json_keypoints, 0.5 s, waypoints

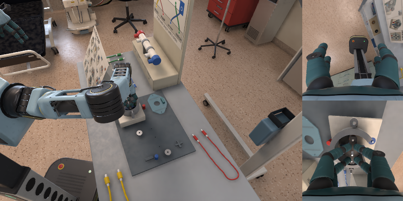R 329 -460 107, 0 0 -100, -56 83 0, 3, tips 19 -9 130, 19 10 130, -19 10 130, -19 -12 130. L 446 138 356, 0 0 -100, 0 -100 0, 112, tips 19 66 131, 19 -66 131, -19 -66 131, -19 66 131. Base. Camera -233 -677 848, 62 10 -78, 16 -99 0
{"right": {"points": [329.4, -460.0, 226.9, 335.5, -469.4, 106.9, 322.6, -450.4, 107.0], "thumb": [19.3, -9.4, 129.7], "index": [18.6, 9.8, 129.5], "middle": [-18.6, 10.1, 130.0], "ring": [-18.6, -11.6, 129.5]}, "left": {"points": [446.2, 137.6, 476.3, 446.1, 71.9, 356.2, 446.0, 203.6, 356.4], "thumb": [18.6, 66.1, 131.0], "index": [18.6, -66.1, 131.0], "middle": [-18.6, -66.1, 131.0], "ring": [-18.6, 66.1, 131.0]}, "base": [0.0, 0.0, 0.000]}

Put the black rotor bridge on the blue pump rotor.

{"right": {"points": [329.3, -460.4, 225.6, 340.7, -477.7, 105.6, 317.2, -443.1, 105.7], "thumb": [18.5, -19.6, 130.7], "index": [18.6, 19.6, 131.0], "middle": [-18.6, 20.0, 131.0], "ring": [-18.6, -19.7, 130.9]}, "left": {"points": [445.9, 137.9, 476.3, 445.9, 72.1, 356.3, 445.8, 203.8, 356.3]}}
